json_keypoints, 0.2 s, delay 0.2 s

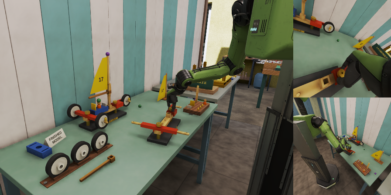R 285 -425 101, -3 2 -100, 24 -97 -2, 15, tips 15 28 124, 16 70 125, 6 45 65, -10 43 57. Base. Camera 514 595 493, -8 -95 -31, -100 7 3
{"arm": {"points": [288.0, -426.9, 220.8, 280.6, -408.0, 101.2, 288.9, -441.8, 100.4], "thumb": [15.2, 27.9, 123.8], "index": [16.0, 70.3, 124.6], "middle": [6.2, 45.1, 65.4], "ring": [-9.9, 42.5, 56.8]}, "base": [0.0, 0.0, 0.000]}

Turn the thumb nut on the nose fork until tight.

{"arm": {"points": [287.7, -427.3, 220.3, 281.6, -413.4, 100.7, 287.5, -437.4, 100.1], "thumb": [-0.5, 35.8, 124.0], "index": [31.7, 61.9, 124.7], "middle": [6.2, 45.1, 67.7], "ring": [-9.9, 42.1, 59.8]}, "base": [0.2, 0.0, 0.000]}
